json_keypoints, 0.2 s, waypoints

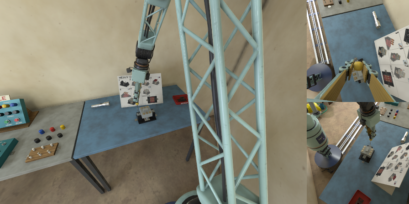R 743 63 240, 12 18 -98, 89 -45 2, 31. Base. Head -20 38. Camera 61 180 725, 74 -27 -61, -34 -94 0
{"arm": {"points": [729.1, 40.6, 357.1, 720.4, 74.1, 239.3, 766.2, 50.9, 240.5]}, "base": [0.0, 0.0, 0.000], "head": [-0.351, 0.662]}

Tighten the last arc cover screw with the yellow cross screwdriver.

{"arm": {"points": [724.3, 44.9, 355.2, 735.7, 69.3, 237.9, 750.4, 55.8, 238.2]}, "base": [-0.1, 0.3, 0.000], "head": [-0.362, 0.662]}
